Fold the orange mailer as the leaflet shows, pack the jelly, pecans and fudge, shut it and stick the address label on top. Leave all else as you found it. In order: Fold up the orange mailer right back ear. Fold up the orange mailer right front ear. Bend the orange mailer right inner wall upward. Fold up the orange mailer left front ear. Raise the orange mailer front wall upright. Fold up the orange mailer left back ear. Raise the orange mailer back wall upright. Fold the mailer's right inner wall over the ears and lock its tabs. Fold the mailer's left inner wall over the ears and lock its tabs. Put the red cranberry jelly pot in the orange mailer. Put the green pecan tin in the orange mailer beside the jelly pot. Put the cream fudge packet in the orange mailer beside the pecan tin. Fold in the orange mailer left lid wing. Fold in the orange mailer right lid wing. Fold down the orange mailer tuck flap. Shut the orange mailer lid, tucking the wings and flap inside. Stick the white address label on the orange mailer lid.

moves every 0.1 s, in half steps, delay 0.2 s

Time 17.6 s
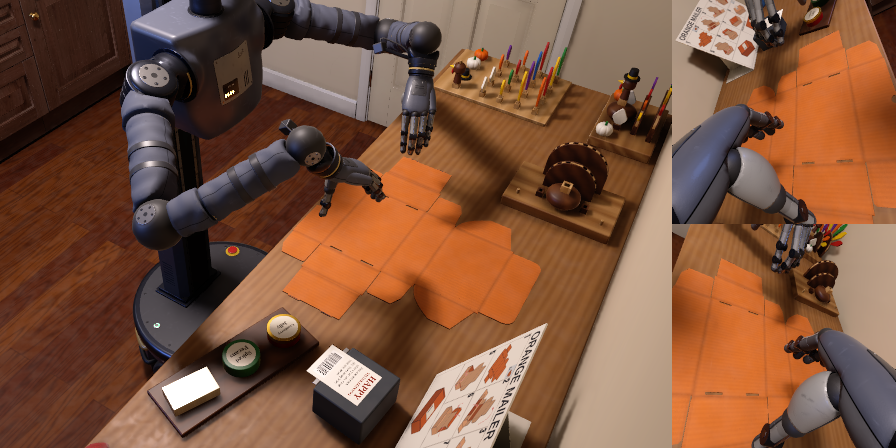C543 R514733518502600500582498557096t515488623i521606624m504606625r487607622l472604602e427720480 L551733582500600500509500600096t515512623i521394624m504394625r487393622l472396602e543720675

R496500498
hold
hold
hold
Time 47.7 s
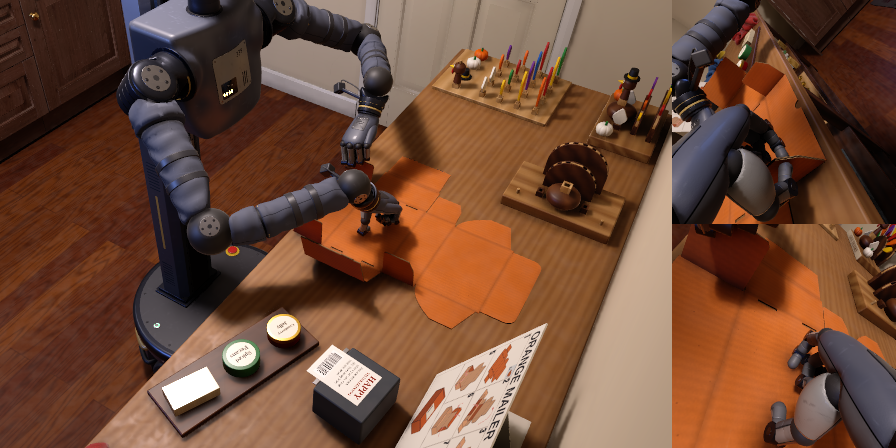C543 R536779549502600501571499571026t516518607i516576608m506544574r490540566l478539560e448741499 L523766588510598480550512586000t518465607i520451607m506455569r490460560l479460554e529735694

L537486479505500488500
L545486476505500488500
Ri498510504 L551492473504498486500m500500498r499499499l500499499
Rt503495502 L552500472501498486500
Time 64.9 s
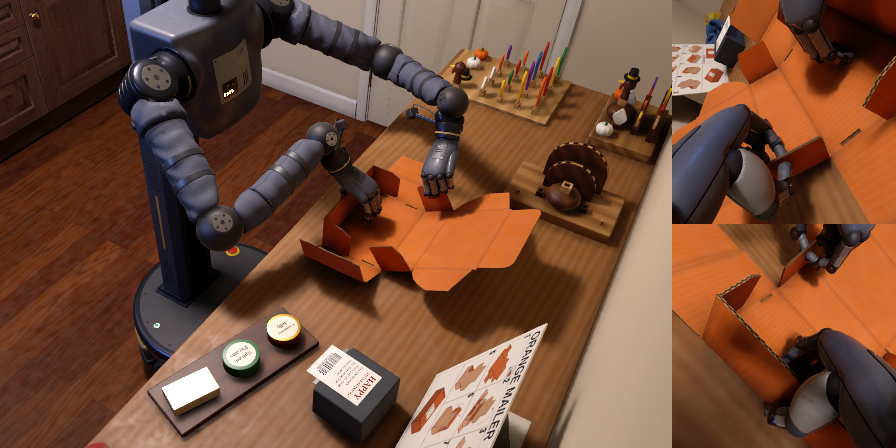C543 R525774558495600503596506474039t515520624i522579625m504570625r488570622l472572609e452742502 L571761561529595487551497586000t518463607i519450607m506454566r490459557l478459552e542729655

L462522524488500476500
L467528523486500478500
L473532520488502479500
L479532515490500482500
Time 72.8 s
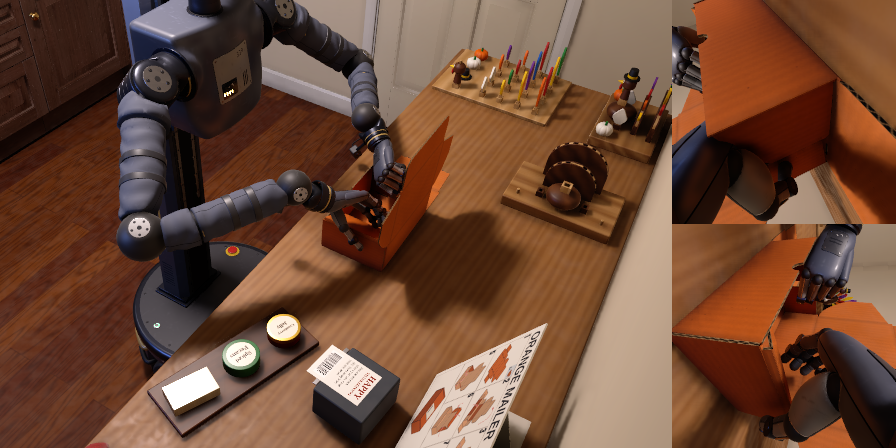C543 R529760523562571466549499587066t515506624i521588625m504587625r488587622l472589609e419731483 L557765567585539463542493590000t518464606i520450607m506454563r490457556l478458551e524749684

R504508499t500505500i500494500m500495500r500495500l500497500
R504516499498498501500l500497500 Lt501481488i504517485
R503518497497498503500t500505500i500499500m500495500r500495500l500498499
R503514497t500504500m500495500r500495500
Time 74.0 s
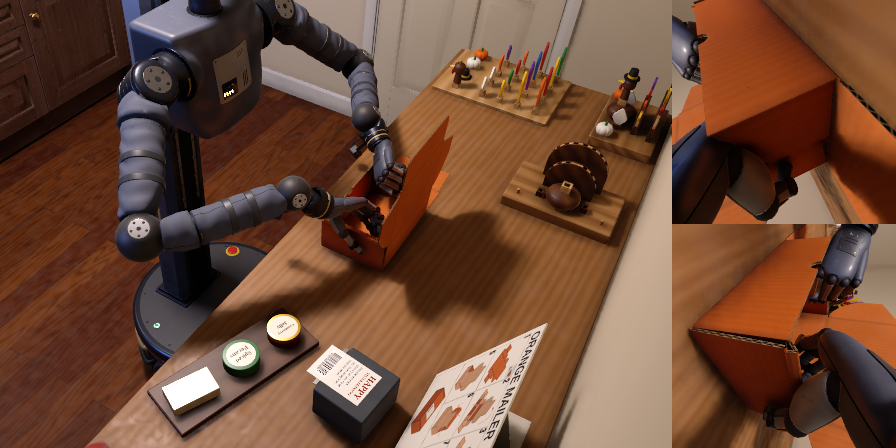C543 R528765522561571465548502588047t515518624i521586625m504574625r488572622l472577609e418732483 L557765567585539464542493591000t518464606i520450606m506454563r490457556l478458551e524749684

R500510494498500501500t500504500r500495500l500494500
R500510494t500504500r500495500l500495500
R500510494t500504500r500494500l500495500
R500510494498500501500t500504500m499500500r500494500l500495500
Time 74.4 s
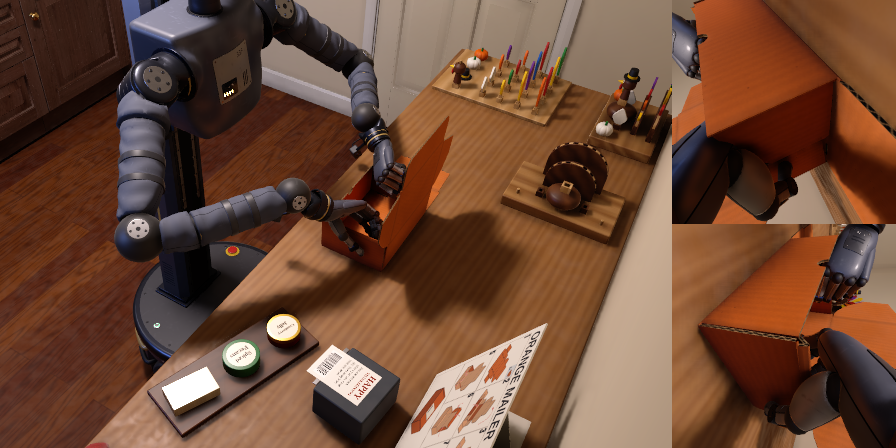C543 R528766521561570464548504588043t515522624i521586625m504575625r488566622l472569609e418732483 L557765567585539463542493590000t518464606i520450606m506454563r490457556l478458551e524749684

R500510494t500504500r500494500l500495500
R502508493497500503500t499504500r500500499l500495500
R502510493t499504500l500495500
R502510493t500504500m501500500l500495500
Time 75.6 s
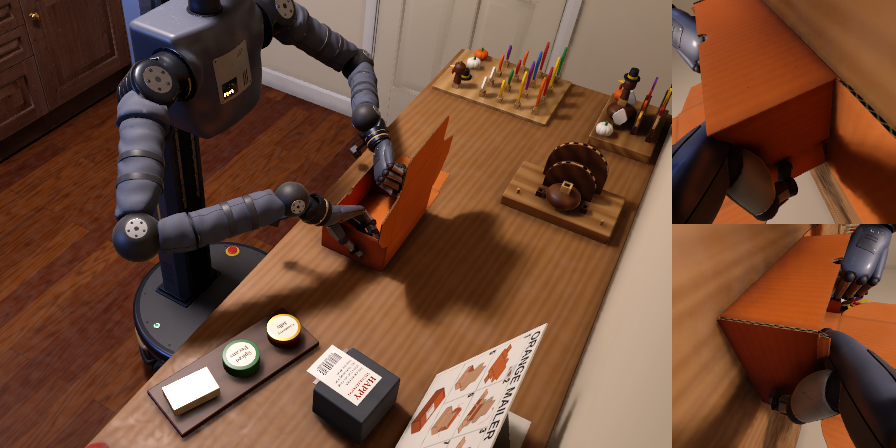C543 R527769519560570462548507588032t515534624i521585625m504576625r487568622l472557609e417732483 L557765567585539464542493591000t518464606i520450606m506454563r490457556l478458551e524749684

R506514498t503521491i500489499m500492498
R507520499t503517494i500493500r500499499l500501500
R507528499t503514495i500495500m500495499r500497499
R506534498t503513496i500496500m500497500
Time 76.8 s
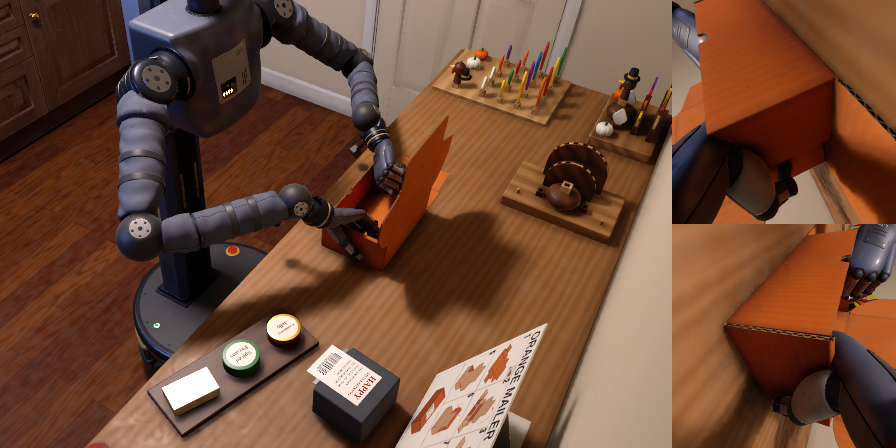C543 R527772520556573462549508587026t512533624i521577625m504571624r487573621l473578610e418733484 L557765567585539464542493591000t518464606i520450606m506455563r490457556l478458551e525749684

hold
R504530492t505521492i500495499m500498499r500498500
R504514492t507533485i500488498m500494498r500497500
R505504493t507537482i500486497m500492498
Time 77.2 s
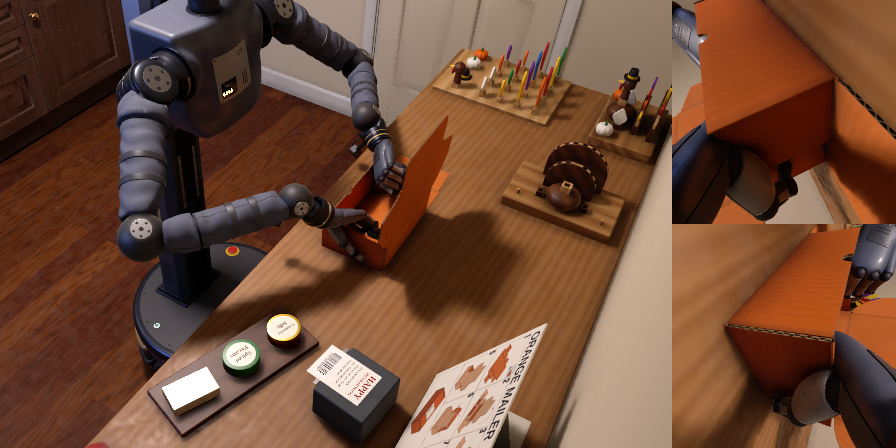C543 R527772520556573461549508587026t512534624i521577625m504572624r487573621l473578610e419734484 L557765567585539464542493591000t518464606i520450606m506455563r490457556l478458551e525749684

R506496495t507537481i500486497m501492498r500496500
R505492496i500487497m501492498
R504490499t504535481r500499500
R504492502r500504501
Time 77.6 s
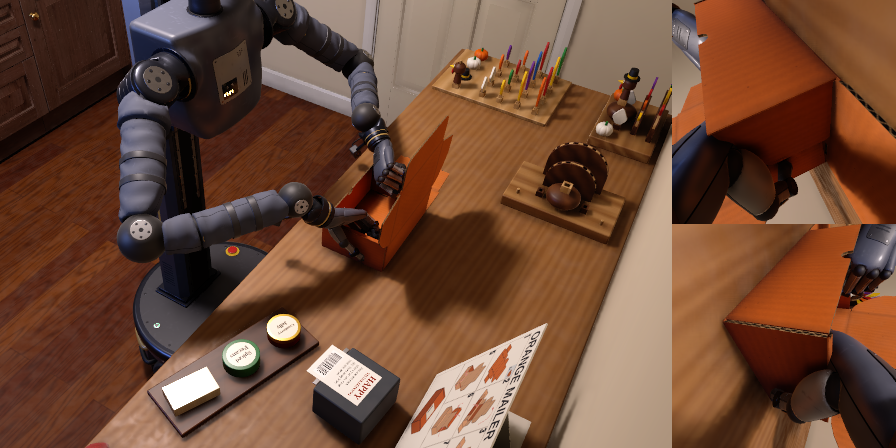C543 R527771519556572459550510586015t516539623i521571624m505568623r487568621l473579610e418733484 L557765567585539464542493591000t518464606i520450606m506454563r490457556l478458551e524749684

R504494505t501532482
Ri499492498r500503500
Rt500531482r500498499
Rr500496499
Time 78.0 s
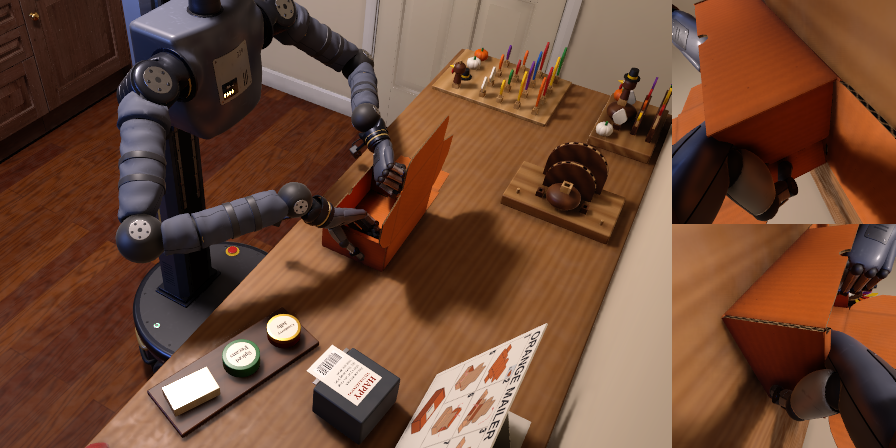C543 R527770518556572459550510586012t518541623i521569624m505567623r487572622l473579610e418733483 L557765567585539464542493591000t518464606i520450606m506454563r490457556l478458551e524749684

Rt499531482r500495499
Rr500499500
R502498506t497525487i500496499m500497499r500503501 Lt500481488i504518484
R502504506t496520491i500499500m500498500r500504501
R502512506t495516492i500502500m500499500
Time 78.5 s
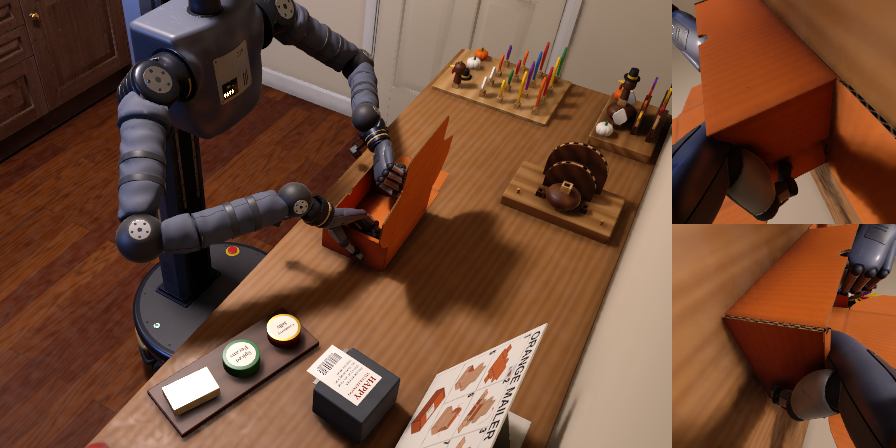C543 R527770518556572459550509586012t517541623i521569624m505567623r487568621l473579610e418733483 L557765567585539464542493591000t518464606i520450606m506454563r490457556l478458551e524749684

R504518505t494514494i500503501m500500501l500501500
R504526505t494513495i501504501m500501501r500499500
R503532503t495512495i500503500m500502500
R503540500t502512496i500502500l500501500
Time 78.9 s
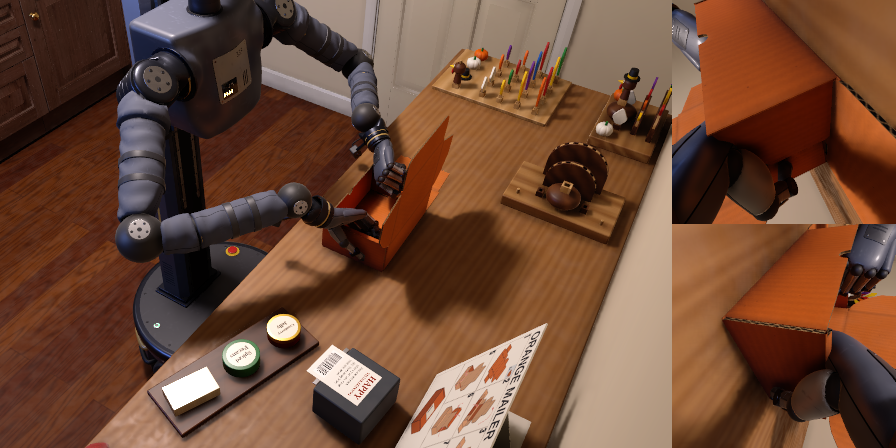C543 R527771518556572460550509586014t515539623i521570624m505567624r487571622l473579610e418733484 L557765567585539464542493591000t518464606i520450606m506454563r490457556l478458551e524749684

R504546499t503512496r500501500
R503548497t503512496i500501500l500501500
R503548497i500501500l500501500
Rt503512496r500499500
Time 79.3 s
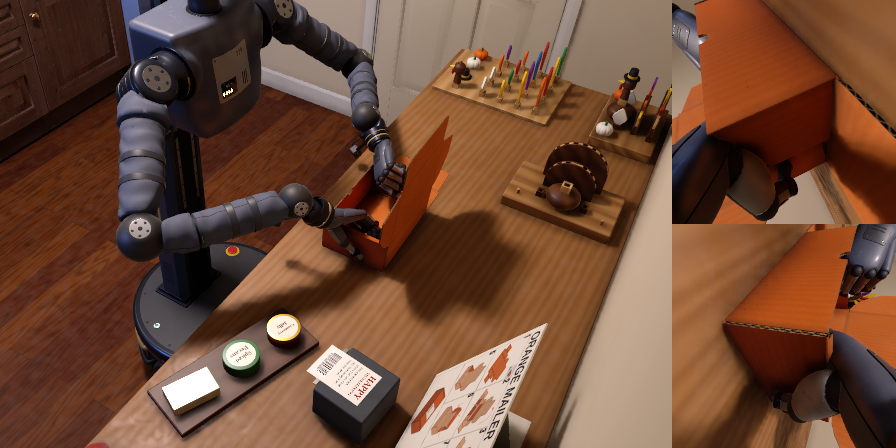C543 R527771519556573461550508586019t514537624i521574625m505569624r487571622l473580610e419733484 L557765567585539464542493591000t518464606i520450606m506454563r490457556l478458551e524749684

Rm499501500r500499500l500501500
Ri500501500l500501500
Rr500501500
Rt503513496l500501500
Rl500501500
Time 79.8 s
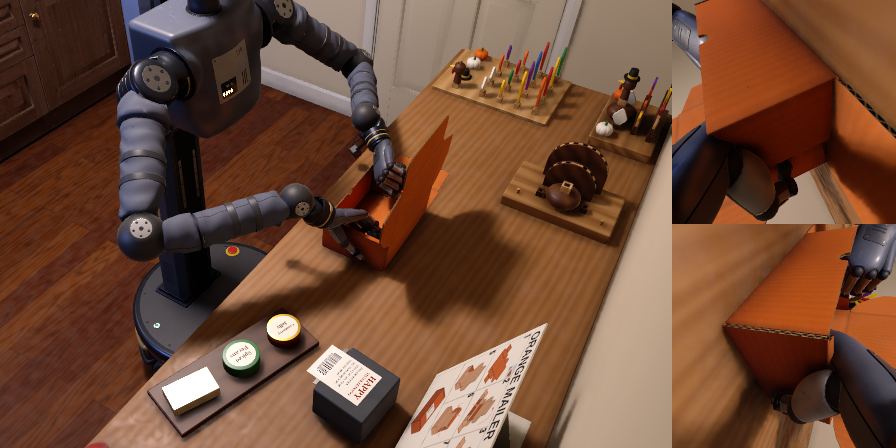C543 R527772520555574462549508587022t513535624i521575625m504570624r487571622l472581610e419733484 L557765567585539464542493591000t518464606i520450606m506454563r490457556l478458551e524749684

R502536493t504522492i500495500m501497500r500499500
R502520493t506534484i499488498m501494499r500497499
R503508495t507537480i499486497m500493498
R504500499t507538480i500488497m500493498r500495499
R504496502m500493498
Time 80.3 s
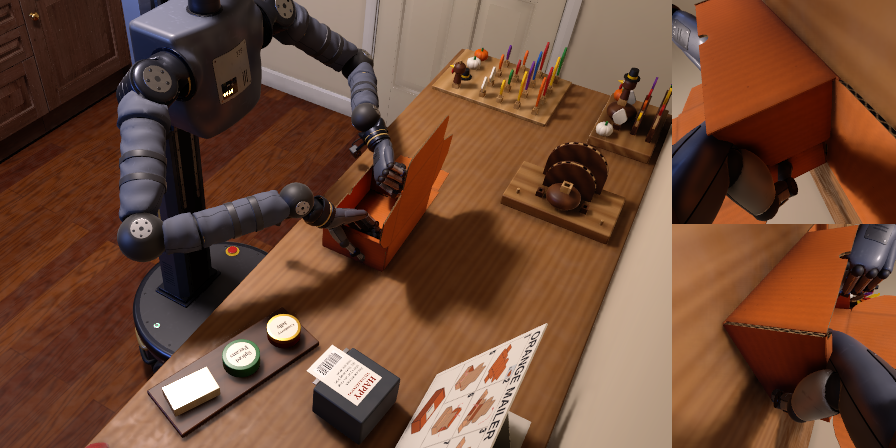C543 R527771519555574461550509586013t514539624i521568624m504566624r487570621l472582610e419733484 L557765567585539464542493591000t518464606i520450606m506455563r490457556l478458551e524750684

R504494502
R504494505t503534481r500498500
Rt502534481r500500501
Rt501534481r500501501
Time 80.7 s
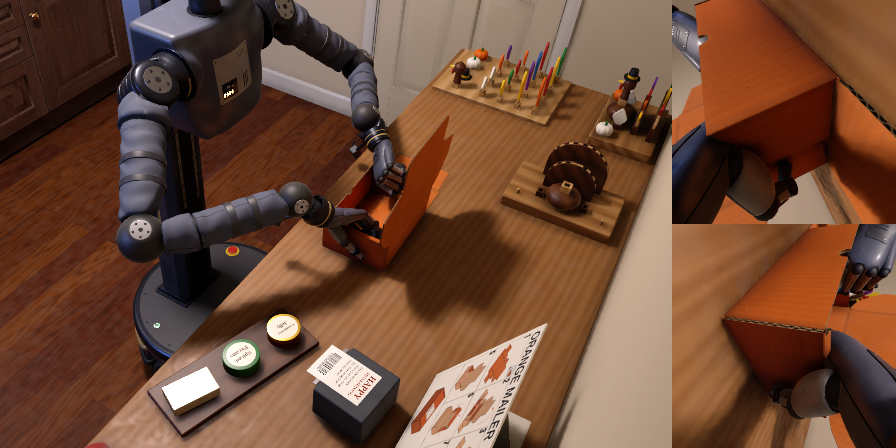C543 R527770518556572459550510586009t517542624i521567624m504565624r487566620l472582610e418733484 L557765567585539464542493591000t518464606i520450606m506454563r490457556l478458551e524750685

Rr500504501
hold
Rt500534481
Rr500498499
R502500506t498527486i499495499m500495499r500497499
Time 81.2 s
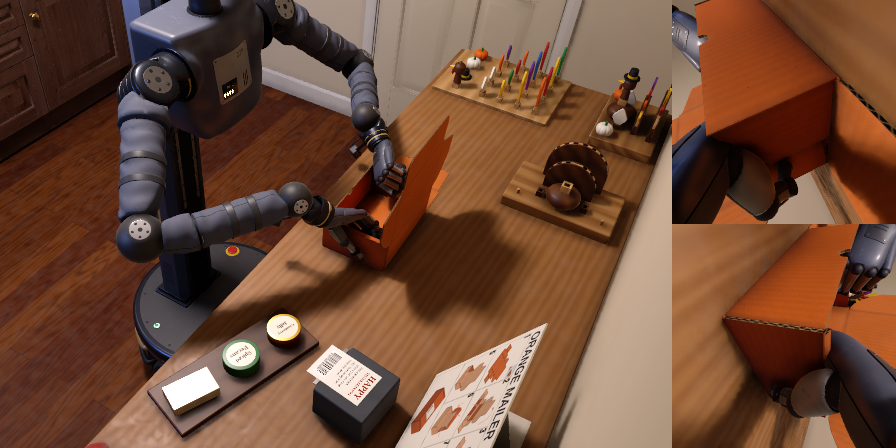C543 R527770518556572459550510586009t517542624i521566624m504565624r487568622l472582610e418733484 L557765567585539464542493591000t518464606i520450606m506455563r490457556l478458551e524750685

R502504506t497522489i499498500m500497499
R504512505t496518491i500501500m500498499r500500501l500501500
R504520505t495516492i500502500m500499499r500501501
R503526503t495515493i500503500m501500500r500502501e490502501
R503532503t496514494m500501500r500502500l500501500
R503540500t502514495i500503501m500502501
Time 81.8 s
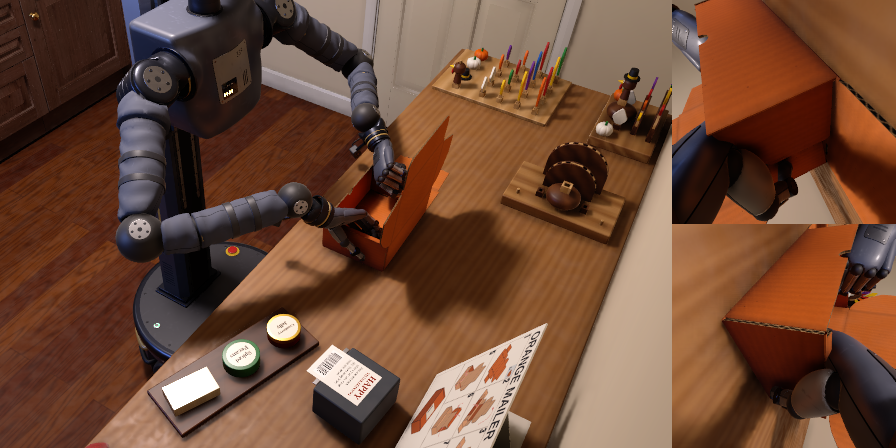C543 R527771518556572460550509586011t516540624i521567624m504565623r487567622l472583610e418733484 L557765567585539464542493591000t518464606i520450606m506454563r490457556l478458551e524749684

R503548500t502514495
R502552499r500499500l501501500
Rt502514495i500501500
hold
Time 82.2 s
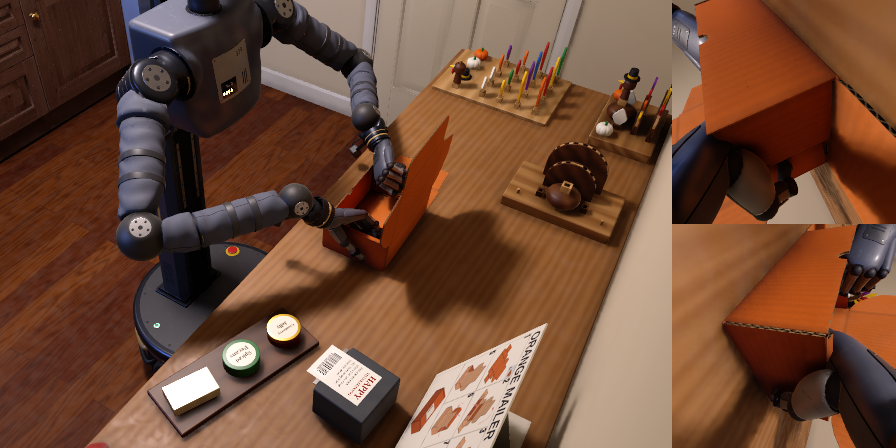C543 R527771519556573461550508586016t514537625i521571625m504566624r487569622l472584610e419732483 L557765567585539464542493591000t518464606i520450606m506454563r490457556l478458551e524749684

Rr500501500l500501500
Rt504515496r500501500
Rl500501500
Rl500501500
Rr500499500
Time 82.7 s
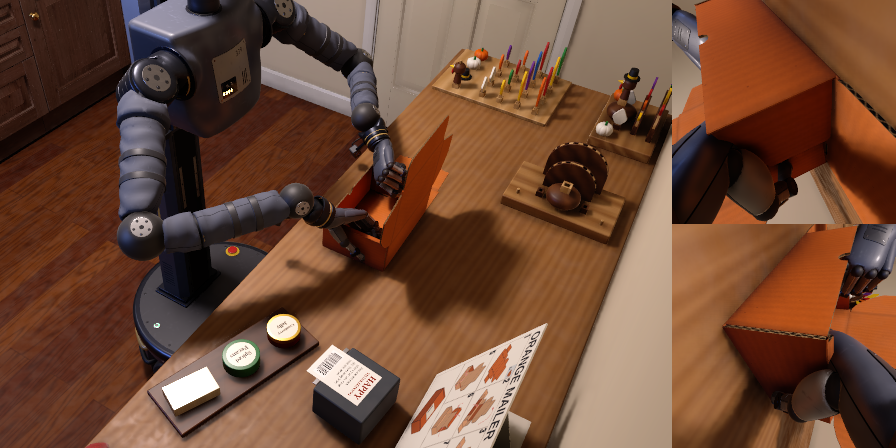C543 R527772520555574462549508587018t512536625i521572625m504566624r487569622l473586610e419732483 L557765567585539464542493591000t518464606i520450606m506455563r490457556l478458551e524749684

R502536493t505526490i500495499m500498499r500498499
R502518493t507537481i500488497m500494498r500497499l500499500
R503506495t508540479i500487497m500493498r500498499
R504500499t507539479i500489497m500493498r500497499 Lt499481489
R506496500r500497500
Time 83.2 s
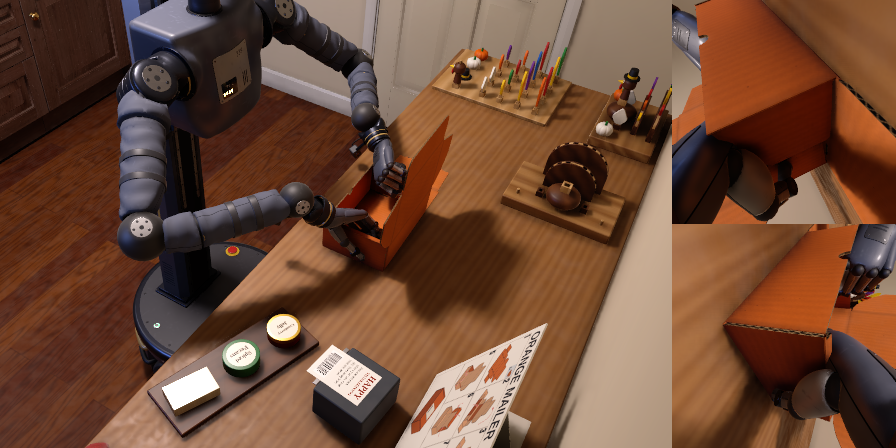C543 R527771519554574460550509586010t514540624i521565623m504564623r487566621l473586610e419732483 L557765567585539464542494591000t518464606i520450606m506455563r490457556l478458551e524749684

R504494502t504537479l500499500
R504494505r500498500
Rm500493497r500502501
Rt501535480i499493498r500503501
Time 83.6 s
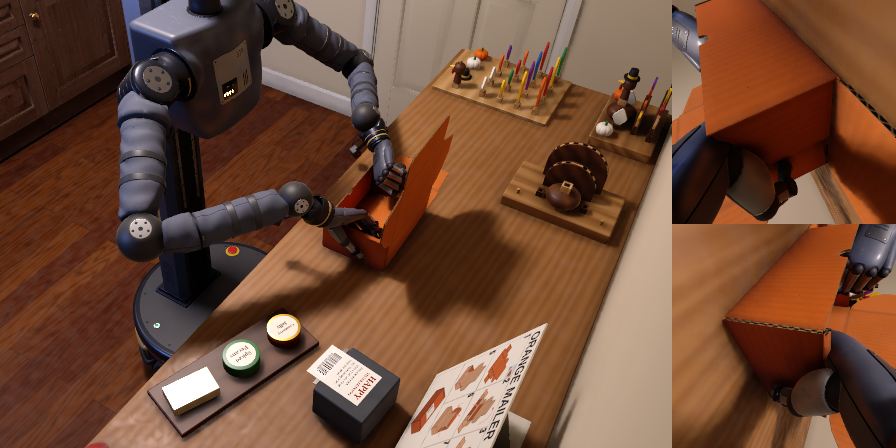C543 R527770518556572459550510586006t517542624i521564623m504563624r487563621l472585610e418732483 L557765567585539464542493591000t518464606i520450606m506454563r490457556l478458551e524749685

hold
hold
R504506505r500499500
R504516505t500535480
R502524506
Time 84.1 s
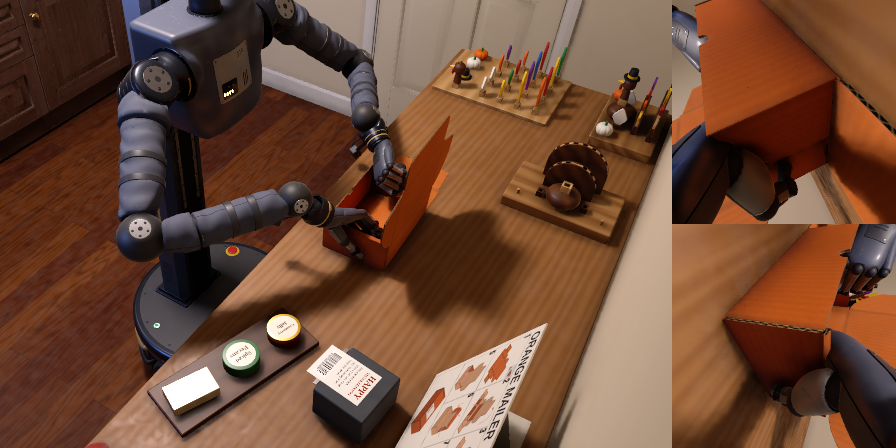C543 R527770518556572459550510586006t517542624i521564623m504563623r487566622l472585610e418732483 L557765567585539464542493591000t518464606i520450606m506454563r490457556l478458551e524749685

R503530503t500536479r500501500
R503532503t504536479m500495499r500502500
hold
Rr500499499
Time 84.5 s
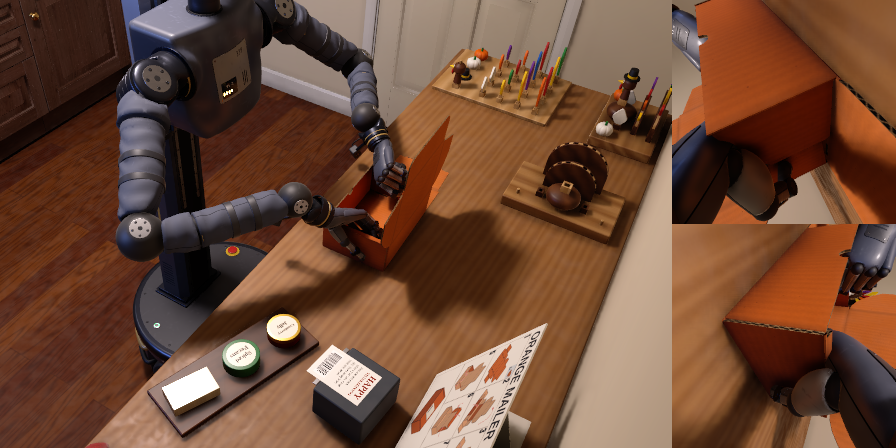C543 R527771518556572459551509586006t516542624i521563623m504562623r487565621l472585610e418732483 L557765567585539464542493591000t518464606i520450606m506455563r490457556l478458551e524749684

Rm500495498r500496499
hold
R503532503t504534481i500495498m501496498r500498500
R503536503t503528486i500499500m501498499r500503501
R503542503t502524489i500501501m500499500r500504501
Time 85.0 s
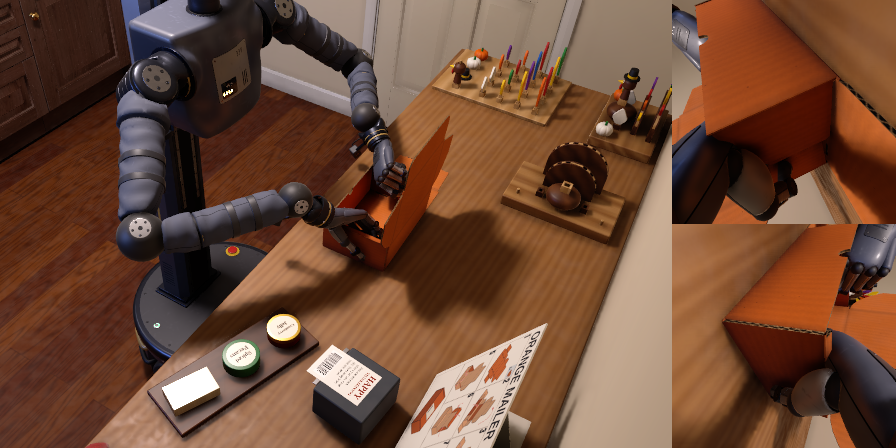C543 R527771518555573460551509586006t516542624i521563623m504562624r487563621l472585610e419732483 L557765567585539464542493591000t518464606i520450606m506455563r490457556l478458551e524749684

R503548503t502521491i500503501m500501500l500501500
R501552502t501519492i500503500r500501500
R503554500t502518492i500504500m500501500r500499500
R502556499t502518493l500501500
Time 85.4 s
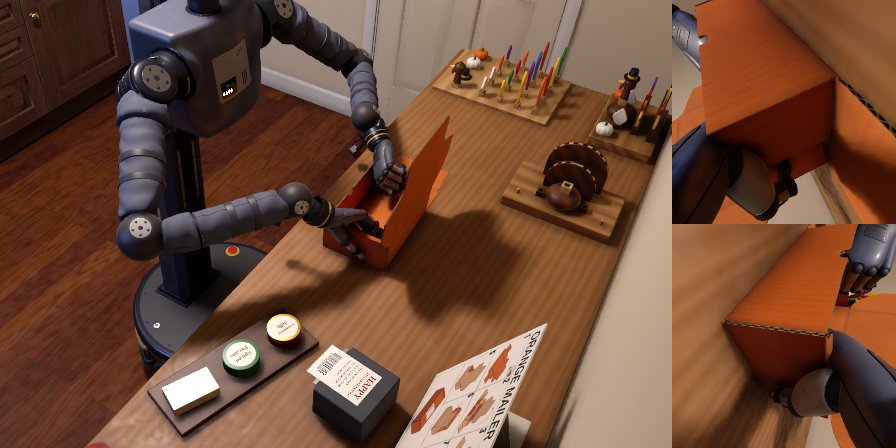C543 R527771519555573460551508586008t515540625i521564624m504562624r487566621l472585610e419733484 L557765567585539464542493591000t518464606i520450606m506455563r490457556l478458551e524749684

R502556496t503518494i500503501m500501501
R502554496t504518494r500501500
R508506494500500500500t504518494l500501500 L508506494501500502500
hold
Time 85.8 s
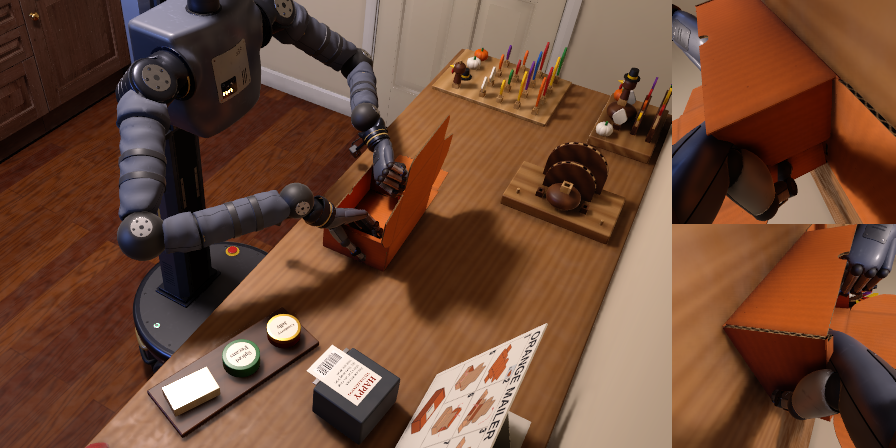C543 R527772520555574462550508586013t512538625i521568624m504563624r487565621l472586610e419732484 L557765568585539464542493591000t518464606i520450606m506455563r490457556l478458551e524749684

Rt504517495i500498500m500498500r500498500
Rm500497499r500498500
Rt501514495l501501500
Rr500499500
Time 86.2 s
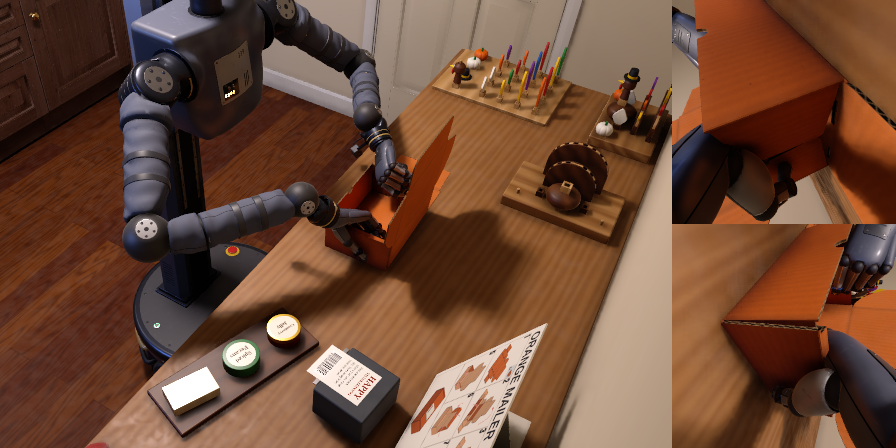C543 R528771519552576461551509586010t515542624i521569625m504565625r487566621l472587610e421732483 L558765567584540464541493591000t517464607i520450607m506454563r490457556l478458551e525749684

Rt500513495
Ri500501500l500501500
R498512501498496491500
R496516501496492483500t499513495
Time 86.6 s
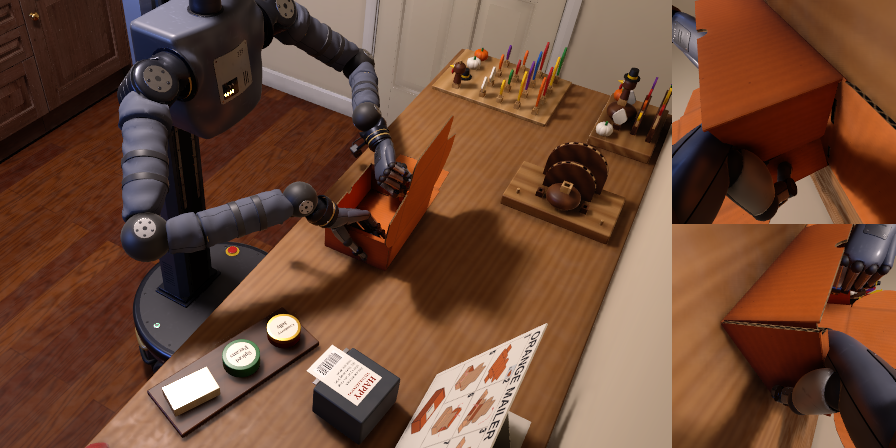C543 R528771519553576461551509586008t515542625i521567624m504565625r488564621l473589609e420732483 L558765567584540464541494591000t517464607i520450607m506454563r490457556l478458551e525749684

R494520502496490480500
R493522501496490485500t500515495m500499500
Rt500516494
hold
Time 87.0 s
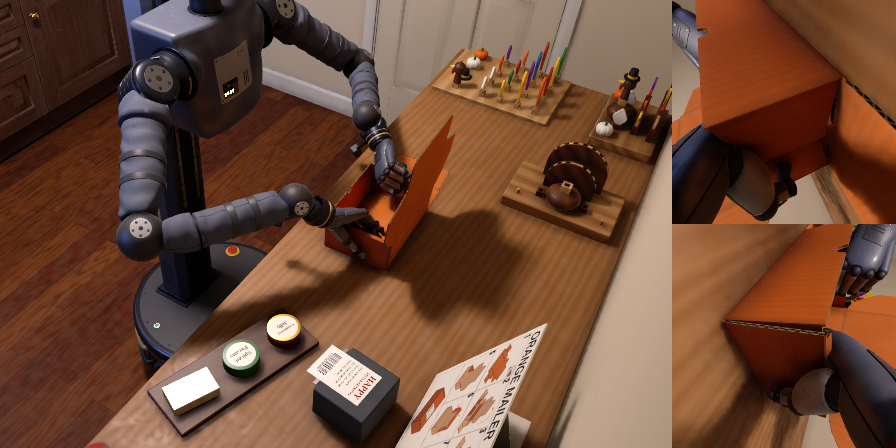C543 R528770519558572461549507587011t516540625i521568624m504563624r488564621l473589609e418733483 L558765567585540464541494591000t517464607i520450607m506454563r490457556l478458551e525749684

hold
R493518498498494488500t500520492i500498499m500499499
R493512498t502531485i500492498m500496498r500499500
R496508498t504540477i500487496m500493497r500498499
R496504501l500499500
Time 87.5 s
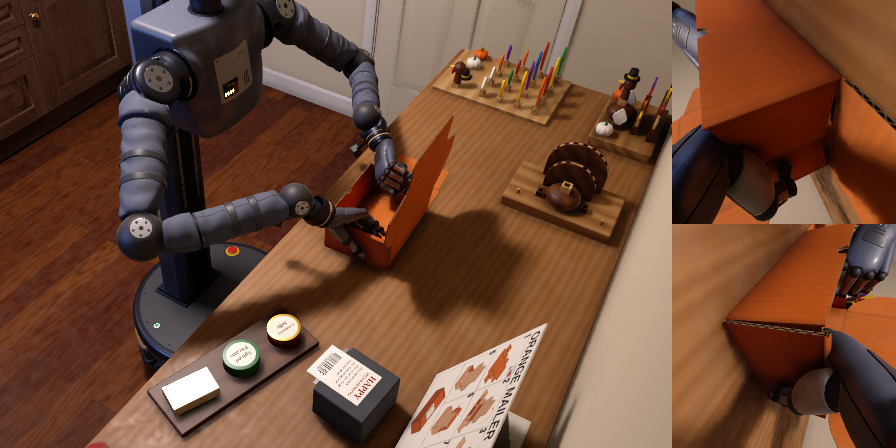C543 R528770519557572461549508587009t517540625i521567624m504563624r488564621l473589609e418732483 L558765567584540464541494591000t517464607i520450607m506454563r490457556l478458551e525749684

Rt503539478i500491497m500492497r500497499
Rr500497499l500501500
R497506503
hold
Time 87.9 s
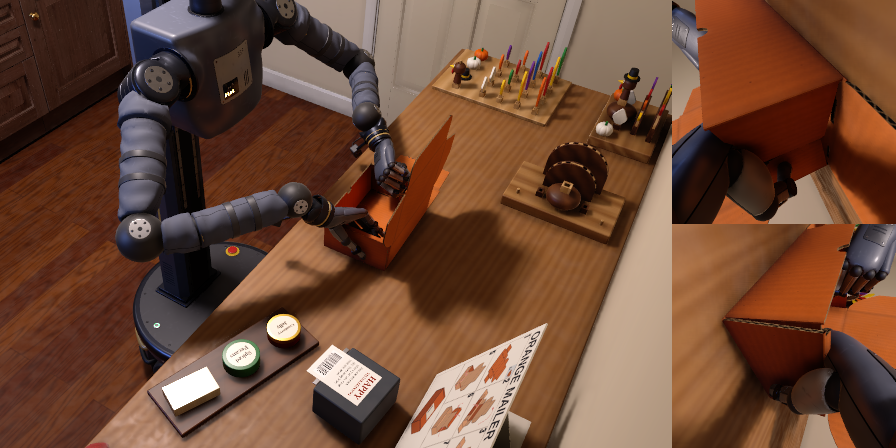C543 R527770519558571460550508586005t518542625i521563623m504562624r488562621l473585610e418732483 L558765567584540464542494591000t517464607i520450607m506454563r490457556l478458551e525749684

Rt502538478
hold
R497508503
R497516503
R497526503
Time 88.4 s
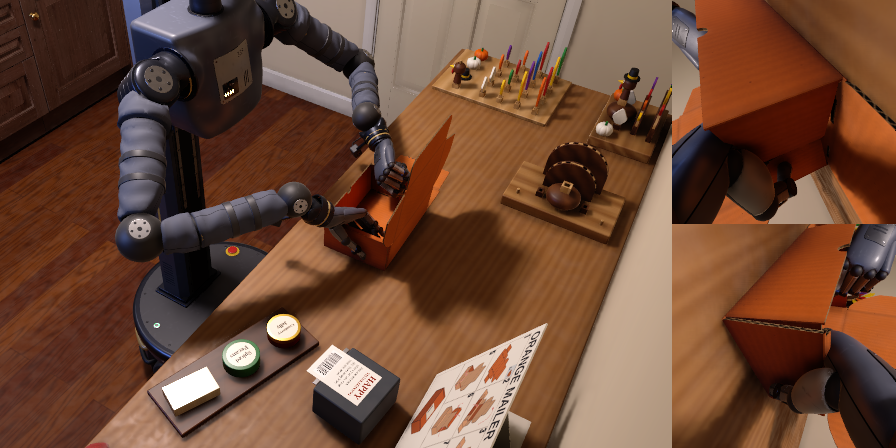C543 R527770518558571459550509586004t518543625i521562623m504561624r488561620l472588610e418732483 L558765567585540464542494591000t517464607i520450607m506454563r490457556l478458551e525749684

R497534503t501538478
R497540503t503539478r500499500 L505508496
R498540501
Rt504539477
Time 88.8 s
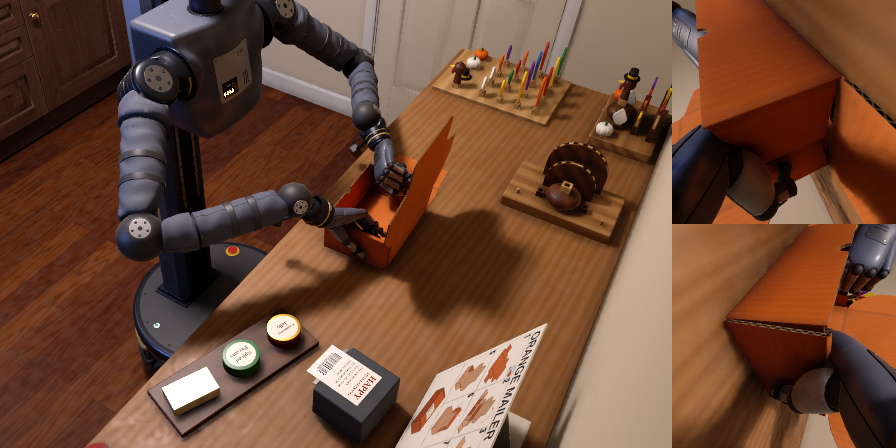C543 R528770519557571460550508586004t517543625i521561623m504561624r488561620l472588610e418733484 L557765567584540464541494591000t517464607i520450607m506454563r490457556l478458551e525749684

hold
hold
R497544500t503533483i499496499m501496499r501500500
R497550500t502528486i500499500m501497499r500501500
R499556498t502525489i500501501m500498500
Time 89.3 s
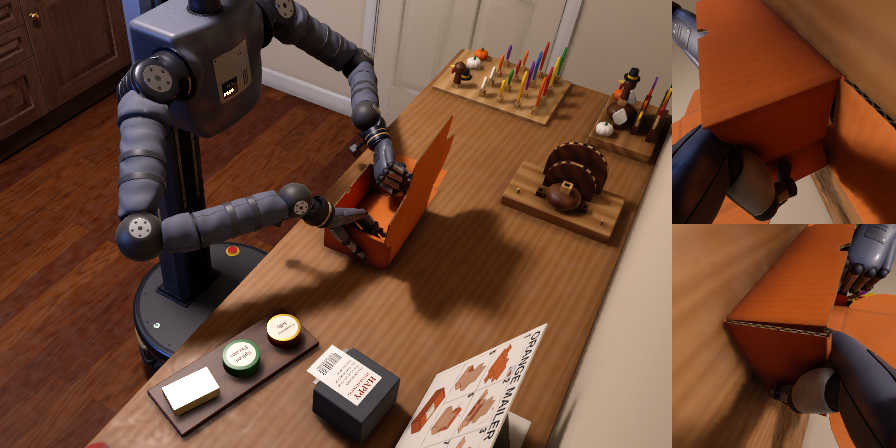C543 R528771519557572460550508586004t516542625i521561623m504561624r488561621l472588610e418733484 L557765568584540464541494591000t517464607i520450607m506454563r490457556l478458551e525749684

R499558498t502522491i500502501l500502499
R499560498t502521492i500503501m500499500
R500564497t503519492
R500566494t503519493i500502500
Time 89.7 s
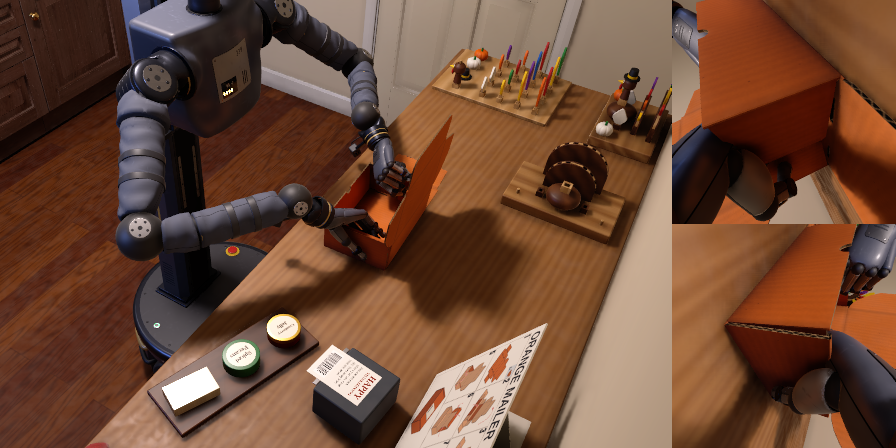C543 R527771519557572461550507586006t514541625i521563624m504561624r488562621l473588610e418733484 L557765568584540464541494591000t517464607i520450607m506454563r490457556l478458551e525749684

R505506493500500500500 L506506492501500502500
R506506492500500500500i500501500
Rt505517494 L506504495
R498506501498496488500t503515494m500496498
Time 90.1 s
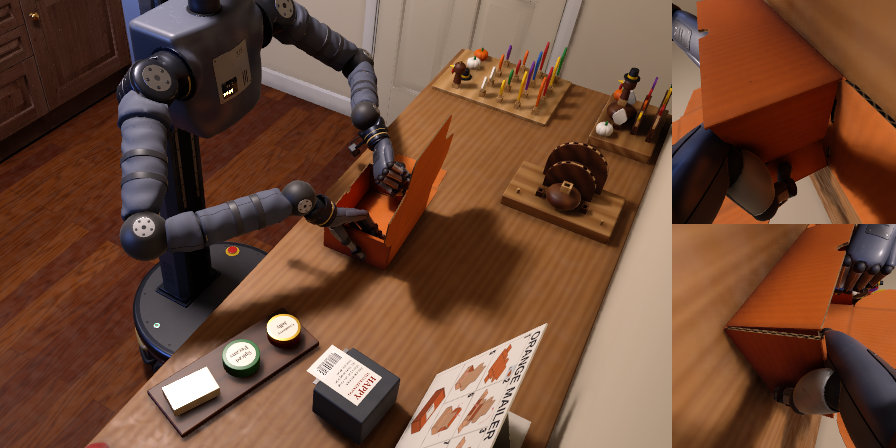C543 R527771519551577461551509585006t513543625i521565624m504563625r488563621l473586610e420732484 L557765567584541465541494591000t517464607i520450607m506454563r490457556l478458551e525749684

Rt502515494
Rt501514494i500501500
Rt501514495m500497499
R498510501499496493500
